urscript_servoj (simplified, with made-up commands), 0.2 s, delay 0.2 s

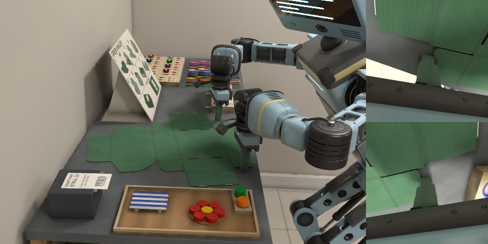R joints 119 38 -85 111 -93 95 -113, 480 -154 12, 1 -2 -100, 10 -99 2, 0. L joints 122 53 -89 123 89 -91 75, 439 226 12, 0 1 -100, 11 -99 -1, 0. Torso joints 308. Base. Camera 673 1438 665, -4 -92 -39, -100 3 2
right: servoj([2.0782, 0.6662, -1.4832, 1.9447, -1.6258, 1.6494, -1.9692])
right: rq_move(255)
left: servoj([2.1289, 0.9300, -1.5469, 2.1411, 1.5580, -1.5903, 1.3159])
left: rq_move(255)
set_torso([0.308])
set_base([0.000, 0.000, 0.0000])

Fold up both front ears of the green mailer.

right: servoj([2.0674, 0.6786, -1.4775, 2.0431, -1.6181, 1.6459, -1.8871])
right: rq_move(254)
left: servoj([2.1328, 0.9818, -1.5594, 2.2426, 1.5665, -1.5773, 1.3634])
left: rq_move(254)
set_torso([0.309])
set_base([0.000, 0.000, -0.0001])
